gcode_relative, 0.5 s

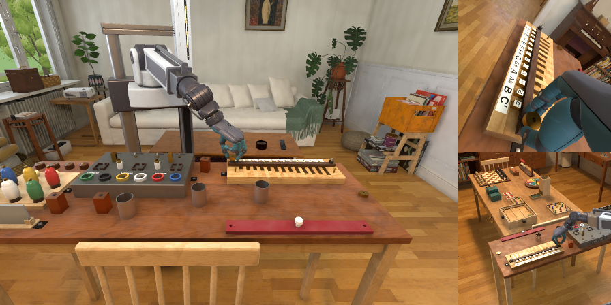R 622 214 70, -1 0 -100, 57 82 -1, 21, tips 15 30 121, 24 63 123, 6 68 123, -8 32 78, -18 32 70. Base. Camera 1284 -46 426, -84 31 -44, 34 94 2

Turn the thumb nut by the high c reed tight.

G91 G1 X0.8 Y1.0 Z0.2 A0.0 B0.0 C-53.1 S2.9
M100 (thumb) 1.4 14.7 -6.2
M100 (index) -0.7 -9.7 -2.6
M100 (middle) -0.9 -7.7 -3.1
M100 (ring) 0.1 -1.1 -4.4
M100 (little) 1.3 -1.0 -8.0
